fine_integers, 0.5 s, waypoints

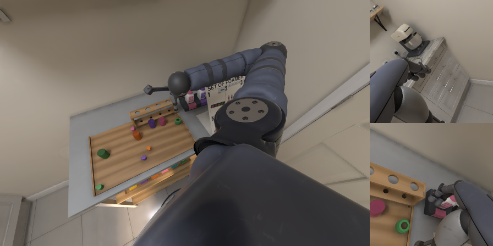R 380 -372 193, 0 -1 -100, 70 -71 0, 72, tips 15 3 124, 23 90 125, 7 90 125, -10 40 66, -21 39 59. L 429 420 316, 32 11 -94, -88 -32 -34, 96, tips 15 12 123, 21 -106 124, 4 -106 125, -13 -107 122, -28 -104 102. Base. Head -54 55. Camera 93 -58 633, 34 -46 -82, -81 -59 0
37967,-37192,19308,29006,11919,-42,7237,1501,294,12383,2346,9029,12519,657,9032,12503,-956,4043,6608,-2089,3941,5916,42931,41975,31552,-23257,16337,-2917,9600,1507,1199,12309,2109,-10566,12423,397,-10619,12530,-1255,-10691,12154,-2815,-10437,10222,0,0,0,-9419,9608

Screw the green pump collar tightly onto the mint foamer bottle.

38939,-39106,6271,28141,14019,6,7245,1516,288,12384,2341,9016,12520,654,9036,12500,-968,4058,6554,-2068,3942,5929,42898,41928,31586,-23252,16335,-2921,9600,1506,1197,12309,2111,-10564,12424,397,-10617,12530,-1256,-10692,12153,-2815,-10436,10223,3,-1,4,-9408,9606
